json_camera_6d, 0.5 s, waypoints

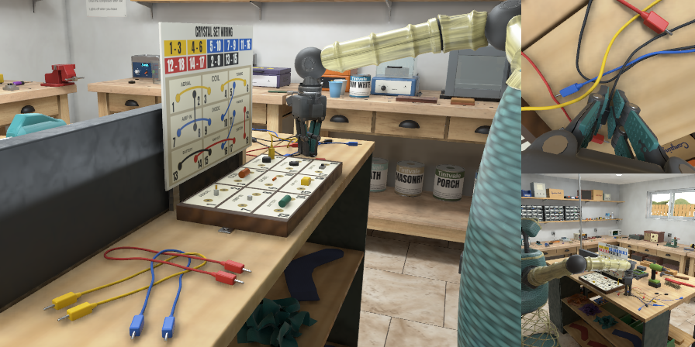R 130 -70 1393, -1 96 27, 93 -9 37, 11. Base. Camera 1219, 2 -96 -27
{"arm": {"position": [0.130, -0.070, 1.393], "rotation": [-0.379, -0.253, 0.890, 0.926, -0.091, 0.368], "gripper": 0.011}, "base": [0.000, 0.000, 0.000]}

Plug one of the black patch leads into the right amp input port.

{"arm": {"position": [0.147, -0.176, 1.380], "rotation": [-0.355, -0.301, 0.885, 0.935, -0.085, 0.345], "gripper": 0.005}, "base": [0.000, 0.000, 0.000]}
